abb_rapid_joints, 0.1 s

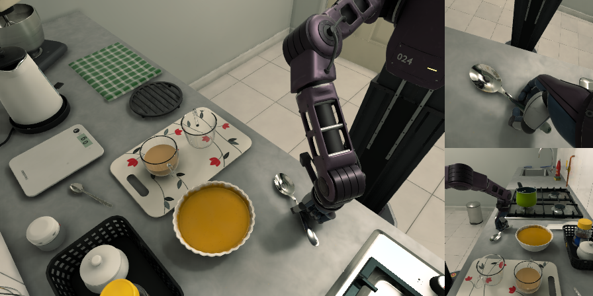R joints 93 -1 -128 69 -68 68 87, 501 -10 911, 44 -40 -81, -79 25 -56, 8, tips 14 24 90, 15 53 90, 5 37 62, -8 34 56, -18 33 50. Torso joints 732. Camera 842 118 1539, -43 -49 -76, -73 69 -4
MoveAbsJ [93.4,-0.5,-128.4,69.0,-68.3,68.0,87.1], vmax, fine, tool0;
g_MoveTo 8.2;
Set_thumb [14.2,24.2,90.4];
Set_index [15.0,53.4,90.4];
Set_middle [5.4,36.5,62.1];
Set_ring [-8.2,33.6,55.8];
Set_little [-17.9,32.8,50.3];
Set_torso [731.9];

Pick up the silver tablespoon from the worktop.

MoveAbsJ [93.2,-0.6,-128.6,68.7,-68.5,67.8,87.1], vmax, fine, tool0;
g_MoveTo 4.6;
Set_thumb [14.2,29.2,90.4];
Set_index [14.8,50.3,91.6];
Set_middle [5.3,37.3,62.6];
Set_ring [-8.2,34.2,55.4];
Set_little [-17.6,32.8,50.7];
